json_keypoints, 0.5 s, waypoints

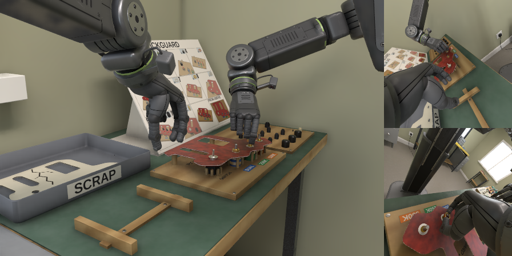R 446 -76 36, -5 4 -100, -79 61 7, 4, tips 15 26 90, 15 48 92, 5 38 53, -9 36 47, -18 35 42. L 384 178 108, 0 0 -100, -38 92 0, 40, tips 13 -13 104, 20 -66 105, 6 -65 105, -8 -34 56, -18 -33 50. Base. Camera -68 461 273, 78 -57 -26, -59 -81 1
{"right": {"points": [452.2, -81.0, 156.1, 455.5, -83.0, 35.6, 436.4, -68.4, 37.2], "thumb": [14.7, 26.5, 90.1], "index": [15.4, 48.4, 91.8], "middle": [5.3, 37.9, 52.5], "ring": [-8.5, 35.6, 46.6], "little": [-18.3, 34.9, 42.4]}, "left": {"points": [383.9, 178.2, 228.1, 372.1, 205.7, 108.1, 394.9, 150.5, 108.1], "thumb": [12.8, -13.1, 104.3], "index": [19.6, -65.7, 105.2], "middle": [5.5, -65.3, 104.9], "ring": [-7.9, -33.9, 55.6], "little": [-17.7, -32.6, 50.0]}, "base": [0.0, 0.0, 0.000]}

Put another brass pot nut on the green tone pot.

{"right": {"points": [452.3, -81.6, 148.6, 453.6, -82.9, 28.2, 440.6, -67.7, 29.5], "thumb": [15.3, 31.9, 88.0], "index": [16.3, 43.0, 89.2], "middle": [5.3, 37.4, 53.2], "ring": [-8.6, 35.8, 46.3], "little": [-18.0, 34.9, 42.4]}, "left": {"points": [384.1, 178.3, 227.8, 372.3, 205.7, 107.9, 394.9, 150.8, 107.8], "thumb": [13.0, -12.8, 104.3], "index": [19.6, -65.1, 105.2], "middle": [5.0, -66.1, 104.9], "ring": [-8.7, -33.9, 55.8], "little": [-17.5, -32.6, 50.1]}}
